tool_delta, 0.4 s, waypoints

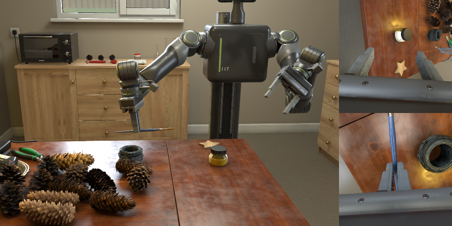R -113 403 1174, 13 99 -5, -20 -3 -98, 6. L 370 297 1150, -62 70 -35, -76 -64 8, 75. Camera 498, 0 28 96, 100 -1 0

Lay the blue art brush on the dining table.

R435491530504488474499
